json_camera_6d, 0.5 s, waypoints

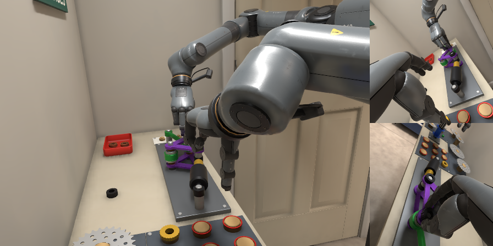R 11 22 848, 7 93 35, -9 35 -93, 21, tips 16 26 124, 25 64 125, 6 63 124, -14 43 56. L 45 61 484, -7 80 59, 37 57 -73, 96, tips 17 13 122, 29 -106 123, 6 -108 124, -13 -40 67. Base. Camera 395, -5 -95 -31
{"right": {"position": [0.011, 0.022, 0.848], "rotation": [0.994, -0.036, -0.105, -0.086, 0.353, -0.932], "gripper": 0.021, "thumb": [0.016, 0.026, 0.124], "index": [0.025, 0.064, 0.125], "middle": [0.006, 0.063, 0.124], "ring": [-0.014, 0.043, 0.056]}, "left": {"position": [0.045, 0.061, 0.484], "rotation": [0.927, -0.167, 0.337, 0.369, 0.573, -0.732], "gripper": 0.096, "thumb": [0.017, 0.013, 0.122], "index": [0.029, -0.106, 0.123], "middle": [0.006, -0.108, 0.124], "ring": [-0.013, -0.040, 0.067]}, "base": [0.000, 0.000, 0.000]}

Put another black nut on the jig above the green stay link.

{"right": {"position": [0.011, 0.026, 0.850], "rotation": [0.701, 0.177, -0.691, -0.707, 0.296, -0.642], "gripper": 0.007, "thumb": [0.019, 0.042, 0.120], "index": [0.024, 0.056, 0.123], "middle": [0.006, 0.057, 0.122], "ring": [-0.013, 0.043, 0.056]}, "left": {"position": [0.044, 0.061, 0.484], "rotation": [0.927, -0.168, 0.337, 0.370, 0.573, -0.732], "gripper": 0.096, "thumb": [0.017, 0.013, 0.122], "index": [0.029, -0.106, 0.124], "middle": [0.006, -0.107, 0.124], "ring": [-0.013, -0.040, 0.066]}, "base": [0.000, 0.000, 0.001]}
